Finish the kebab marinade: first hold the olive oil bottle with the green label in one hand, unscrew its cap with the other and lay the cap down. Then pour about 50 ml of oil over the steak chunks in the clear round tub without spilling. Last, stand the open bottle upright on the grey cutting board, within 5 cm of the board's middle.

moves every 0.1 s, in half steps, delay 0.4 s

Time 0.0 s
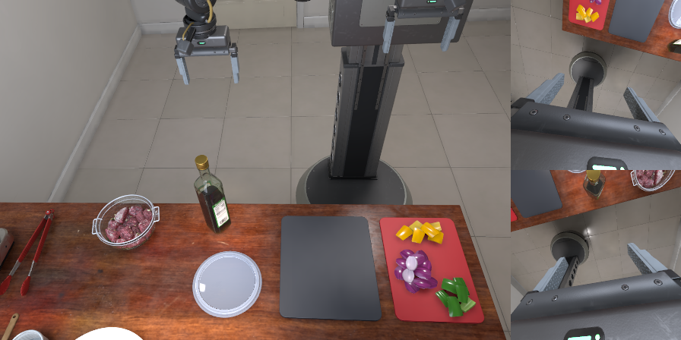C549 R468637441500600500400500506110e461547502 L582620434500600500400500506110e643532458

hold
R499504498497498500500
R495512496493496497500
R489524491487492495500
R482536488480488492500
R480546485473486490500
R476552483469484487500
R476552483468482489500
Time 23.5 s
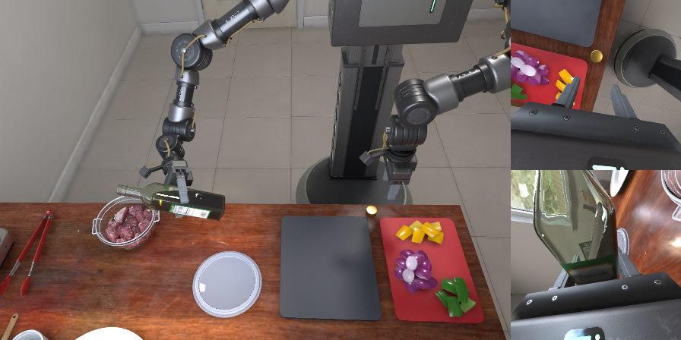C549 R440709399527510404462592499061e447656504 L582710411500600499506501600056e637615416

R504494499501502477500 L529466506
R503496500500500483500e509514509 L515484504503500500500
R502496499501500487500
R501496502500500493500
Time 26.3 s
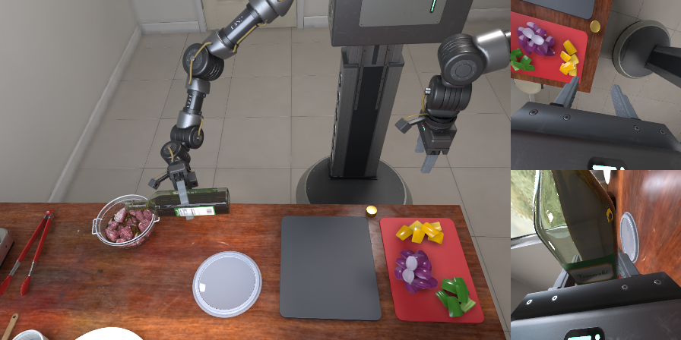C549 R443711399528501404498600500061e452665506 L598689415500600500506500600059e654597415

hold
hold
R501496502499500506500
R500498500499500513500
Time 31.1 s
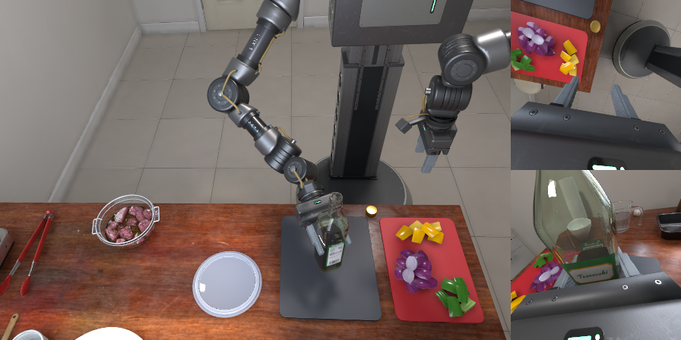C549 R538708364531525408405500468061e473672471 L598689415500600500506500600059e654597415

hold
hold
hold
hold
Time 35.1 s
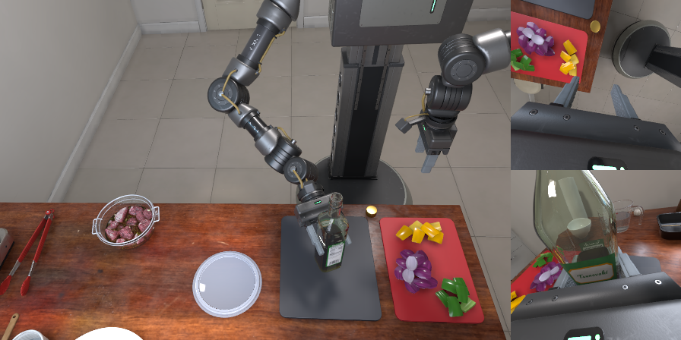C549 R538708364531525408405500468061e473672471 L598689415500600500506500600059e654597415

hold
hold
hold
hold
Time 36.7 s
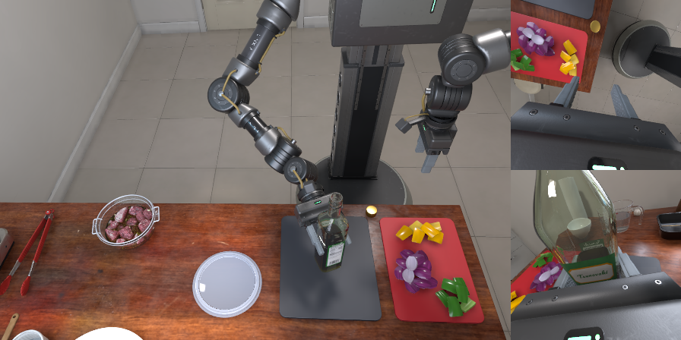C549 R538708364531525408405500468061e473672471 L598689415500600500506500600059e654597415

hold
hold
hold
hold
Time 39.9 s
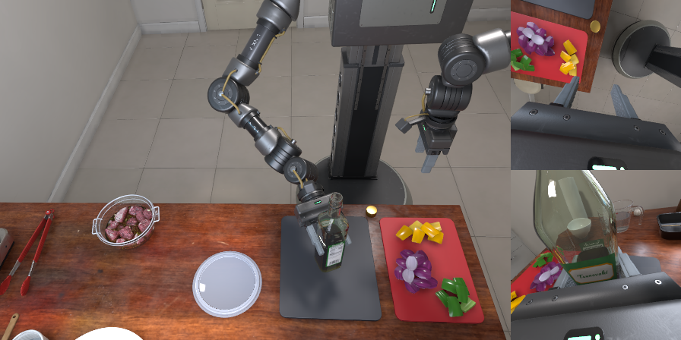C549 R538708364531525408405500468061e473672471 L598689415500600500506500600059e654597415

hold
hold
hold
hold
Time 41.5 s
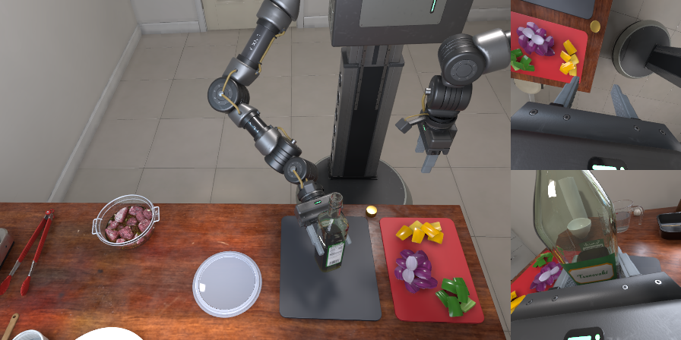C549 R538708364531525408405500468061e473672471 L598689415500600500506500600059e654597415

R469474512
R443464520500502497500
R426464527503502493500
R407474534501504484500e437458547
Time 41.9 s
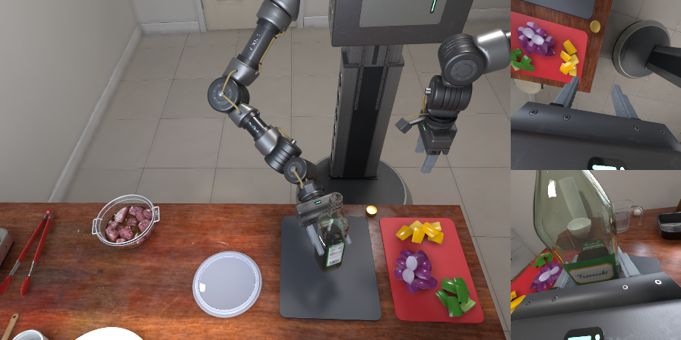C549 R538708364531525408405500468061e473672471 L598689415500600500506500600059e654597415

R394486538503508476500
R388498542505510472500
R388500539505510472500
R390502538505510472500
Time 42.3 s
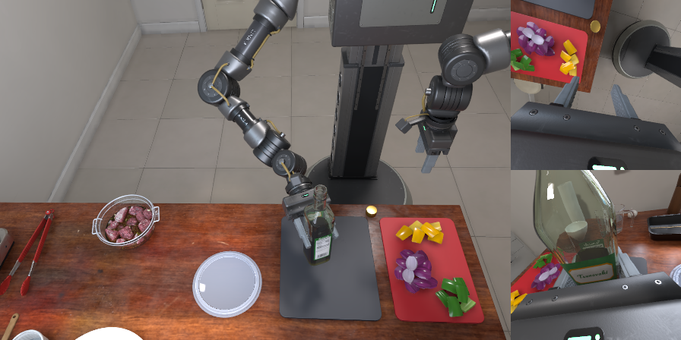C549 R528703367531526408405503469061e465667476 L598689415500600500506500600059e654597415

R390502538505510472500
R391500540504510470500e467466547
R387502541504510470500e471468542
R388502542505510472500e475470537
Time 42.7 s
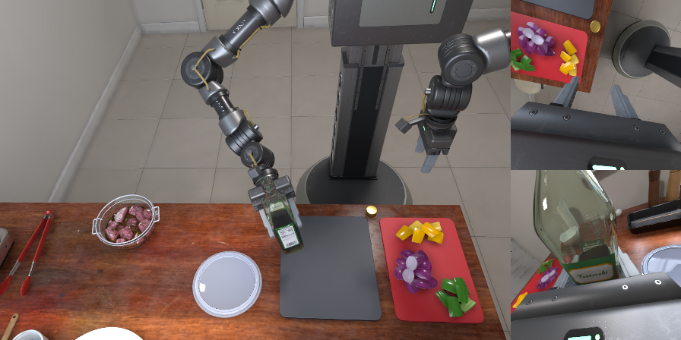C549 R503702376530523407406524476061e451658490 L598689415500600500506500600059e654597415

R387502541505510472500
R388500539504510470500
R388502539504510470500
R391502540505510472500
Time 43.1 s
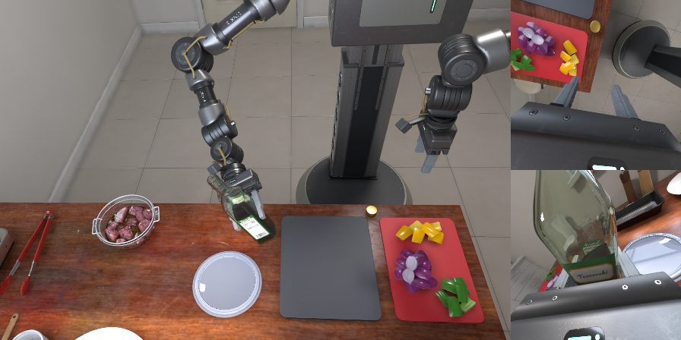C549 R484703382528520406411541482061e447653497 L598689415500600500506500600059e654597415

R391502540505510472500
R400500536503510473500
R413500532504508478500
R436500523503506483500
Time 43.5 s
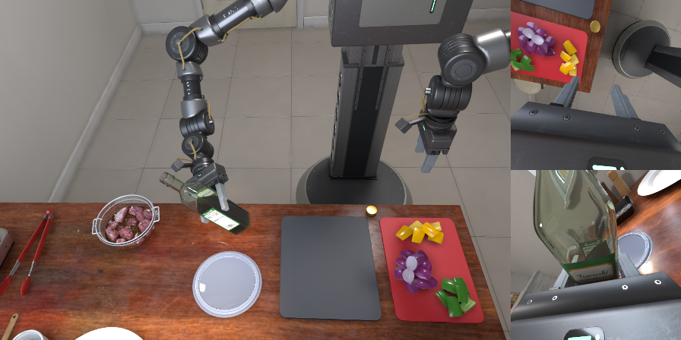C549 R458704391526518405422561490061e443649506 L598689415500600500506500600059e654597415

R457498515502506489500
R480498507500504493500
hold
hold
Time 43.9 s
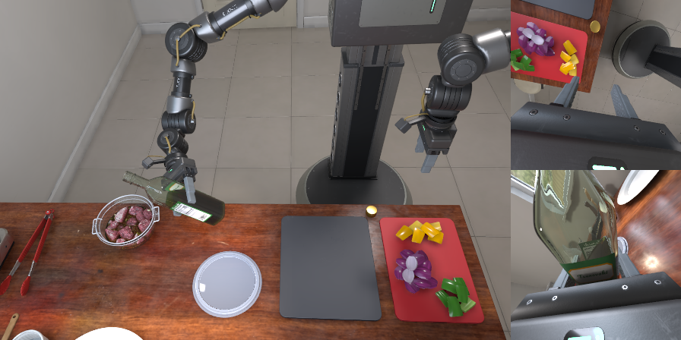C549 R440704397524517404432573496061e443649508 L598689415500600500506500600059e654597415

hold
hold
hold
R506498501500500493500
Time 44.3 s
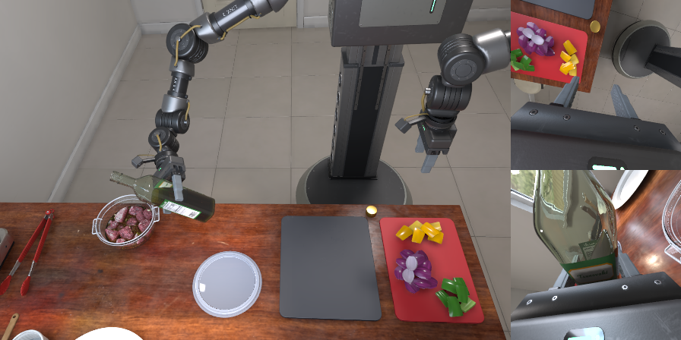C549 R434705399522516404436577498061e443650509 L598689415500600500506500600059e654597415

R511502502500500486500
R520510501501500477500
R524512500501500470500
R527514500501500463500
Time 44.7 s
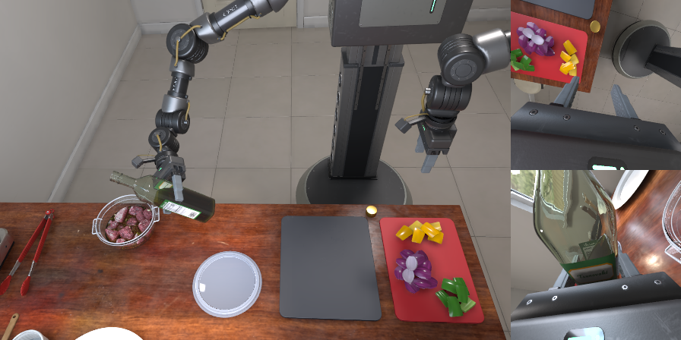C549 R434705399522516404436577498061e443650509 L598689415500600500506500600059e654597415

R524514503500500461500e520534493
R521514502500500461500e520536491
R517512500501500463500
R513508501500500466500
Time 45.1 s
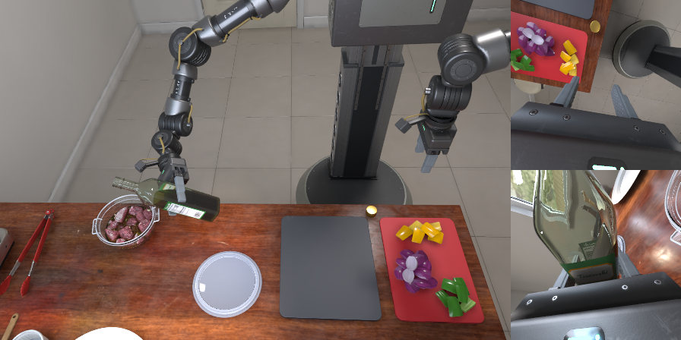C549 R437707399525514404447585499061e445654508 L598689415500600500506500600059e654597415

R511502502501500470500
R506498501500500473500
R503496500500500476500
R503496500501500480500e512518506
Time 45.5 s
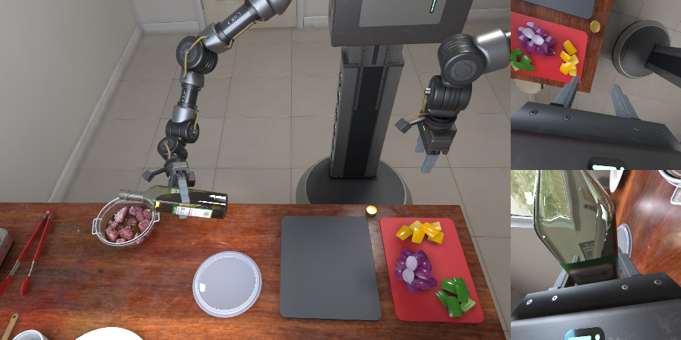C549 R441710399527507404472596499061e449661507 L598689415500600500506500600059e654597415

R503494500500500486500
hold
R502496503500500497500
R501496502
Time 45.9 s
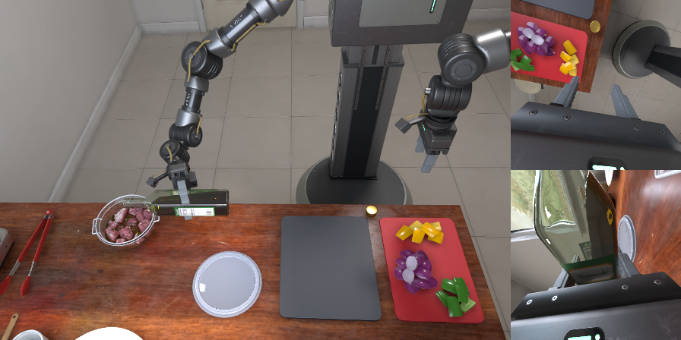C549 R442711399529502404493600500061e453666508 L598689415500600500506500600059e654597415

hold
hold
hold
hold
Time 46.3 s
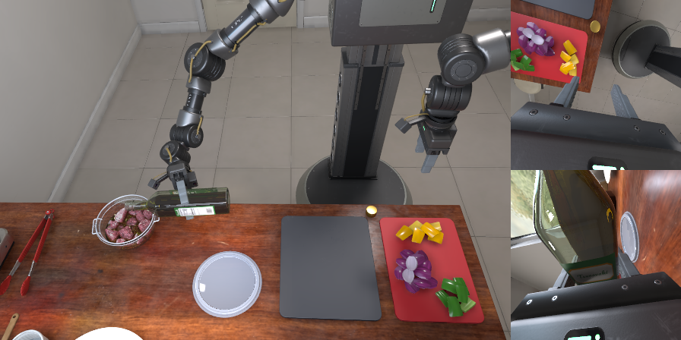C549 R443711399529501404498600500061e453667508 L598689415500600500506500600059e654597415

hold
hold
hold
hold
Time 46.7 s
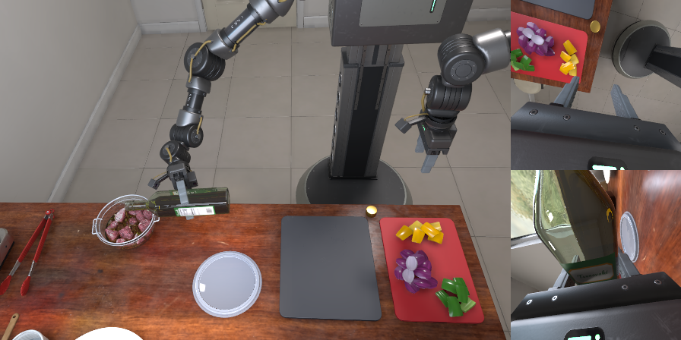C549 R443711399529501404498600500061e453667508 L598689415500600500506500600059e654597415

hold
hold
hold
R500496500499500506500
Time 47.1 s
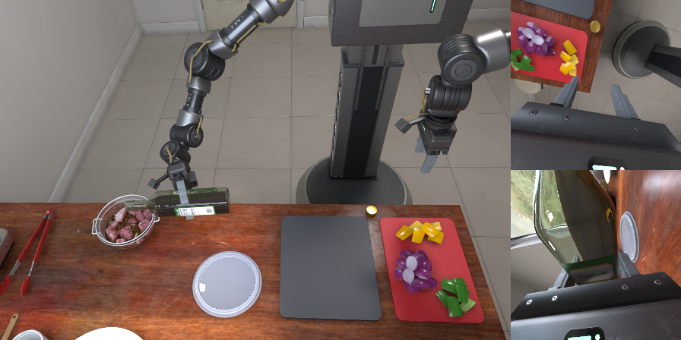C549 R443711399529501404498600500061e453667508 L598689415500600500506500600059e654597415

R500496500499500513500
R500496500501500522500
R498496501501500529500
R494490502500500534500
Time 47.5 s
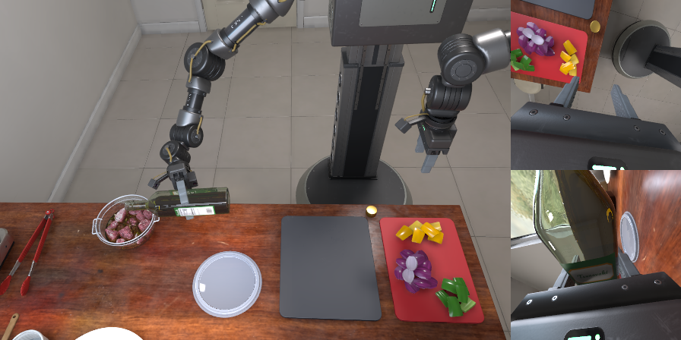C549 R443711399529501404498600500061e453667508 L598689415500600500506500600059e654597415

R487486502499500537500
R484480502499500537500
R483478500498500538500
R489476498498498538500
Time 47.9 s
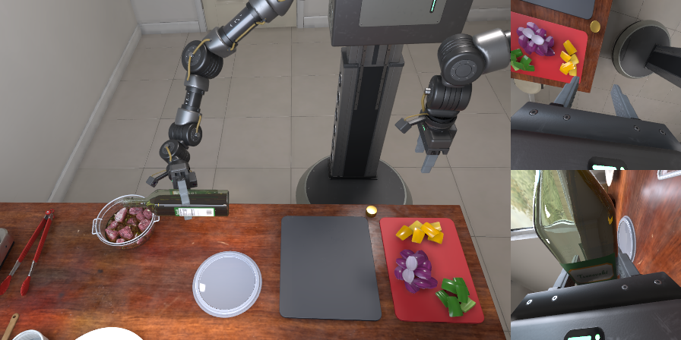C549 R442711399528504404484599500061e451664509 L598689415500600500506500600059e654597415

R503478493499498537500
R540480484498496536500
R576484473496494532500
R601486466495492528500
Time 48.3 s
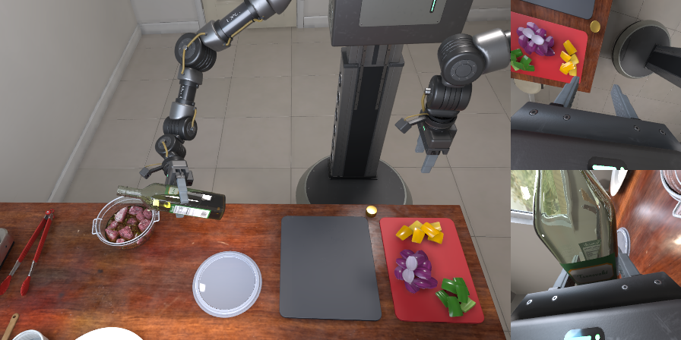C549 R439709399526511404458591499061e447658509 L598689415500600500506500600059e654597415

R608488463495492528500
R610490465495490528500
R610488465495490528500
R611488463495490528500
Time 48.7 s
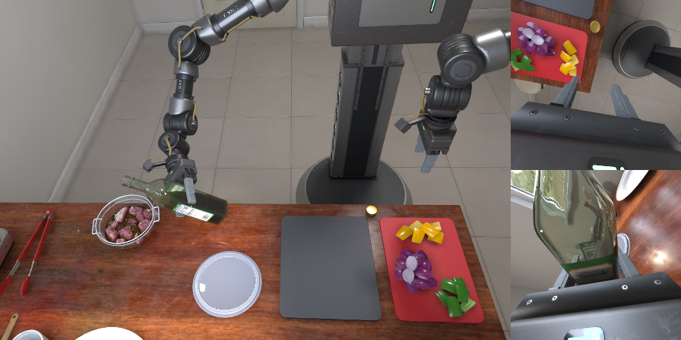C549 R445706396525515404436577496061e444652509 L598689415500600500506500600059e654597415

R611488463494492526500
R610488465496492525500e517520459
R610488465497490527500
R608488463495490528500
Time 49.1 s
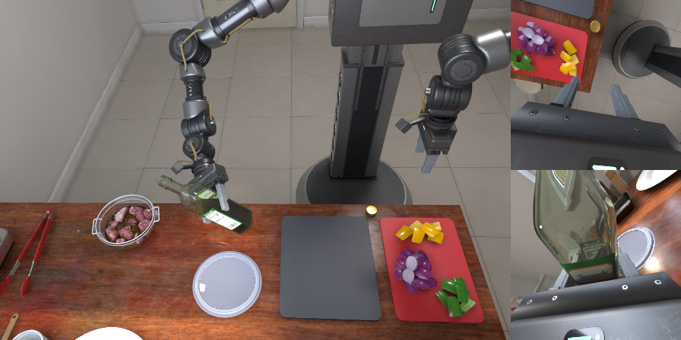C549 R467704388527517405422562489061e445653505 L598689415500600500506500600059e654597415

R608490463495490528500 L501498502
R608490466495492528500
R607488464495492528500
R610488465495492528500e545528442
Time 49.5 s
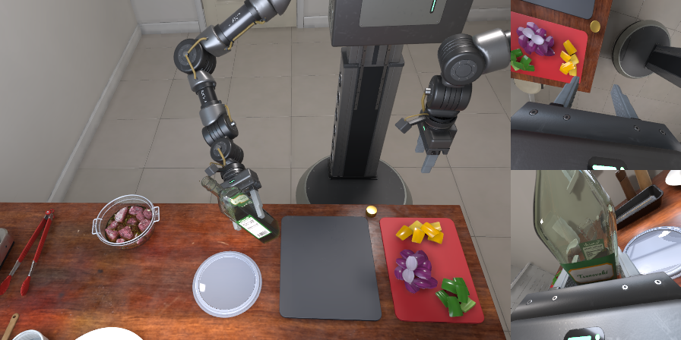C549 R492702380529520406411542482061e451659495 L598689415500600500506500600059e654597415

R607488464494492526500e547524438
R603490466496492525500
R591494470496492522500
R572498477498494518500
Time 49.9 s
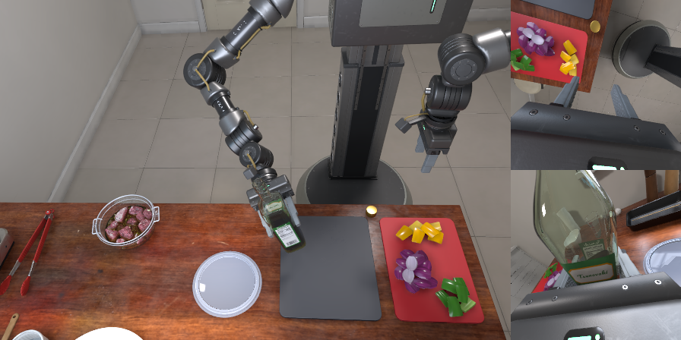C549 R510701374530522407406525476061e457665488 L598689415500600500506500600059e654597415

R551508486498496514500
R527518493
R512528499500498503500
R501530502
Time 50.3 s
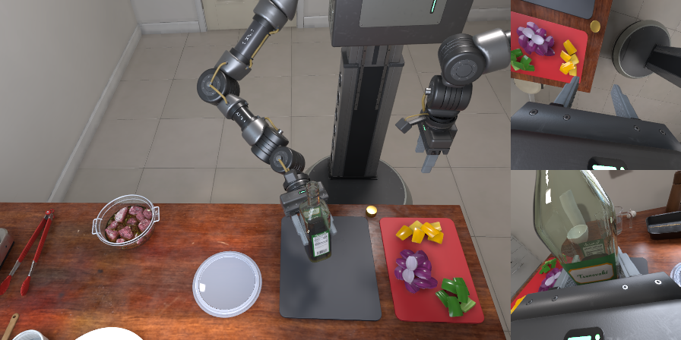C549 R531700366531524408405507470061e467669476 L598689415500600500506500600059e654597415

R498524501
R500514503
hold
hold
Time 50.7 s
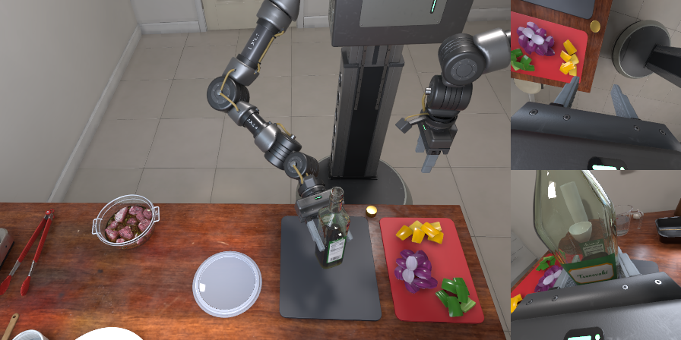C549 R538704364531525408405501468061e473673473 L598689415500600500506500600059e654597415

hold
hold
hold
hold
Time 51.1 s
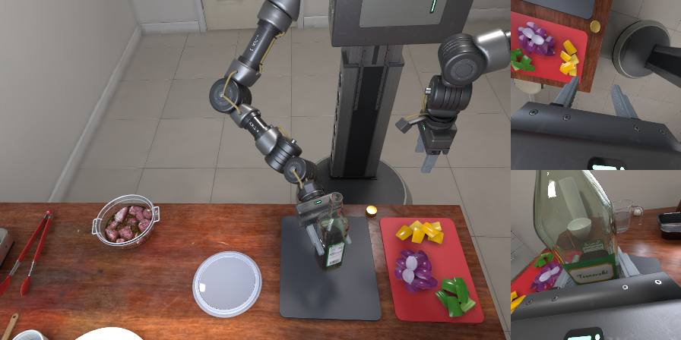C549 R538708364531526408405500468061e474674473 L598689415500600500506500600059e654597415

hold
hold
hold
hold
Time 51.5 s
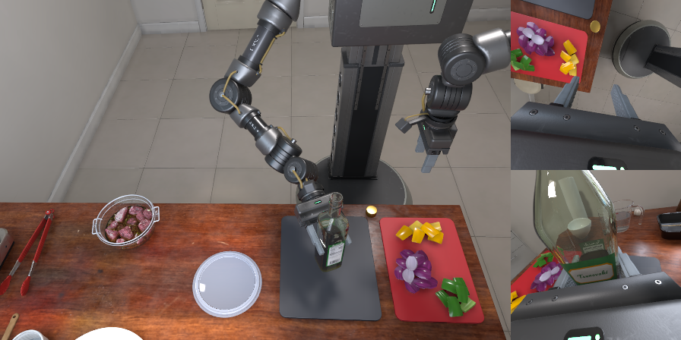C549 R538708364531526408405500468061e474674473 L598689415500600500506500600059e654597415

R500500500
R500504500
R501508502
R502510503
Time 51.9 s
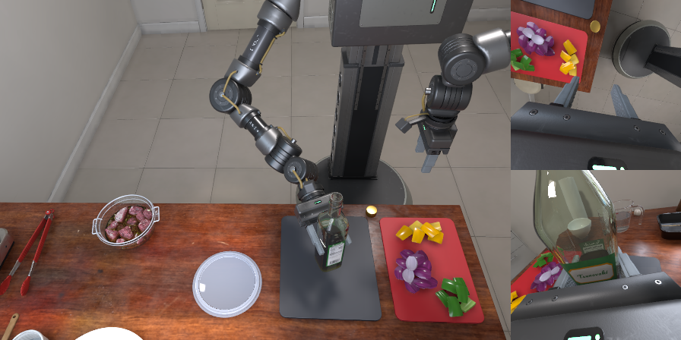C549 R538708364531526408405500468061e474674473 L598689415500600500506500600059e654597415

R501510502
R500508503
R501496502
hold
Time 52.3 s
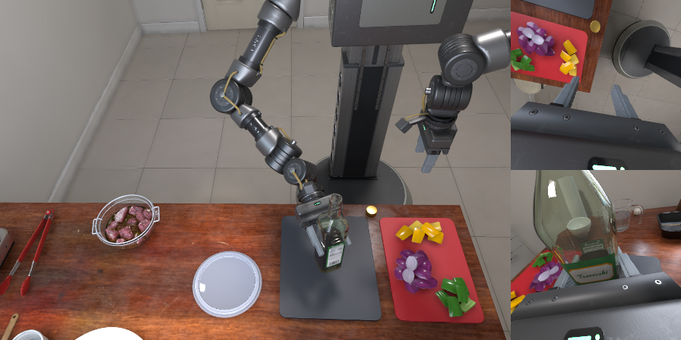C549 R538709364531526408405500468061e474675473 L598689415500600500506500600059e654597415

R500496500
hold
hold
hold
